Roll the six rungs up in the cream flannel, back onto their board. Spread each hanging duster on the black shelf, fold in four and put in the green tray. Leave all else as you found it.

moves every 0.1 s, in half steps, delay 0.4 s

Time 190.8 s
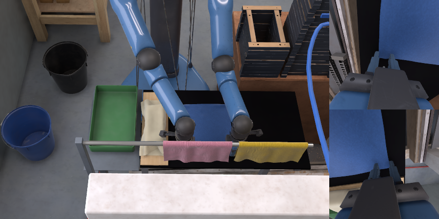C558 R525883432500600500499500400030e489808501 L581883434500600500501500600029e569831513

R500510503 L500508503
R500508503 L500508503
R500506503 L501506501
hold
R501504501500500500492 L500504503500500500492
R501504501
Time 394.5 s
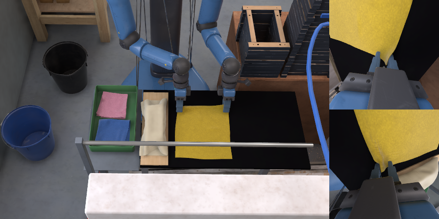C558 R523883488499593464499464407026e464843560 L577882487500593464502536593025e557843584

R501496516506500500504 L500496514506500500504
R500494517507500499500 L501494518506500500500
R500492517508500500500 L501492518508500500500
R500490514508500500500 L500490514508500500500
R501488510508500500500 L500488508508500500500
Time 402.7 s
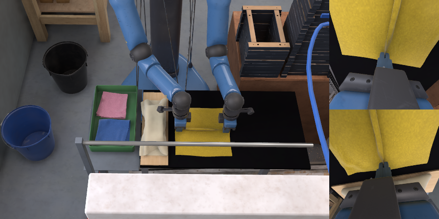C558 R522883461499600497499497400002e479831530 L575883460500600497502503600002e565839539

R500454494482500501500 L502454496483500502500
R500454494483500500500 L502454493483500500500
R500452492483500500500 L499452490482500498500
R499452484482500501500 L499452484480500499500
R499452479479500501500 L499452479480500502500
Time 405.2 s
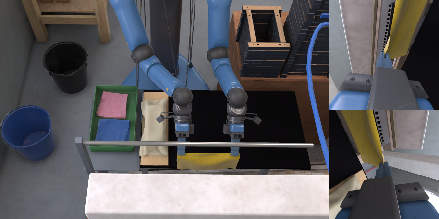C558 R521850413498566425499425434002e481827524 L575849412499566425501575566002e566836531

R498528507 L501528507
R500524511 L500524511
R501518524503500500500 L499518523503500500500
R500512535507500499500 L500512535506500500500
R502510545508500500500 L500510547507500499500
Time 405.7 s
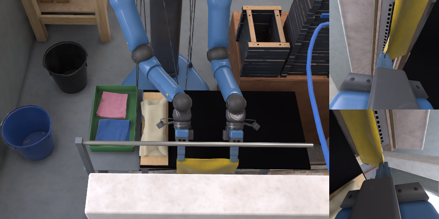C558 R521857410498564423499423436002e481826523 L575857409499565424501576565002e566836531

R501512551508500500500 L501512551508500500500
R500514552510500499500 L501514551508500500500
R500514550510500499500 L501514551510500499500
R500514552510500502500 L500514552511500500500
R500516555511500500500 L501516554511500500500
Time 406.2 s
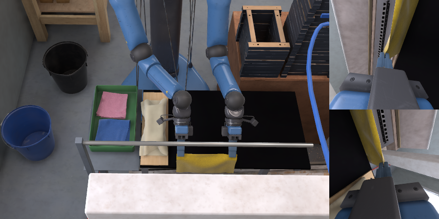C558 R522861419498568427499427432002e480830528 L575861418499568427502573568002e565838538

R501516557511500500500 L501516557511500500500
R501518559511500500500 L501516559511500500500
R500518558513500499500 L501518559513500499500
R500518558513500499500 L500518558513500499500
R500518555511500500500 L500518555511500500500
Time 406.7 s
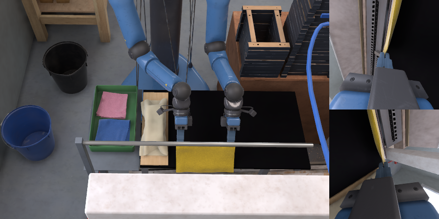C558 R522866434499575434499434425002e477834536 L575866433499575434502566575002e564841547

R500518552511500500500 L500518552511500500500
R501516551511500500500 L501518551511500500500
R501518551511500500500 L501518551511500500500
R500518550511500500500 L500518550511500500500
R500518547511500500500 L500518547511500500500
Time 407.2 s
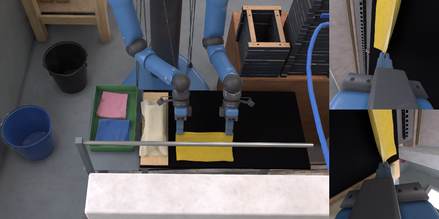C558 R522871450499582442499442418002e473838544 L575870449499582442501558582002e563843558

R500518547511500500500 L500518547510500499500
R500518547511500500500 L502518545510500499500
R502518545510500499500 L502518545511500500500
R500518544510500499500 L502518545510500499500
R500518547510500499500 L500518547510500499500
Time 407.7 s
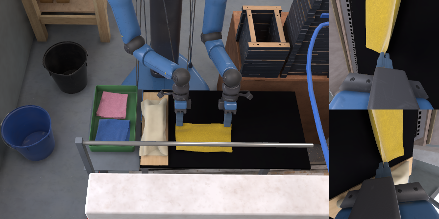C558 R522876463499587451499451413002e471840550 L575875463499587451501549587002e561844567

R500518547508500500500 L500518547508500500500
R499516540507500502500 L500516538508500500500
R501510527506500500500 L501510527
R500506514 L501504513503500500500
R498502504503500500500
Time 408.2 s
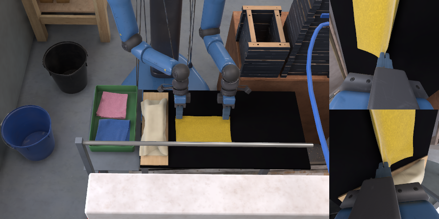C558 R522881476499591459499459409002e467842555 L576880475500591459502541591002e560844575

R500500500
L500500500
R500500500500500500510 L499500501500500500510
R500500500500500500506 L499500501500500500506
R500500503500500500511 L500500503501500499511
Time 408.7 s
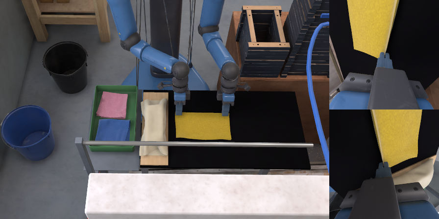C558 R522883481499593462499462407002e466842558 L576882480499592462502538592002e559843579

hold
R500498503503500500515 L501500504503500500514
R500498506 L500498506
R501498507503500500515 L500498506503500500519
R500498508503500500500 L501498507
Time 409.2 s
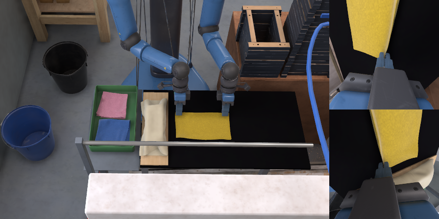C558 R522883482499593462499462407011e466842558 L576883481500593462502538593006e559843579

R500498506503500500506 L501498507503500500510
R498498507503500500500 L500498508504500502500
R501496507504500499504 L498496507503500500503
R501496507504500499500 L500496506504500499500
R500496508504500502500 L500496508506500500500
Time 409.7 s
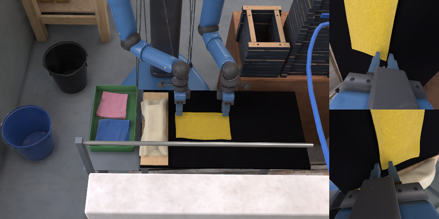C558 R522882483499594465499465406031e466842558 L576882482500594465502535593031e559843579

R498494510506500500500 L500494508506500500500
R501492510506500500503 L501492510507500499504
R500492511506500500500 L500492508507500499500
R501490510506500500500 L500490508506500500500
R500490506506502500500 L500490508504500502500
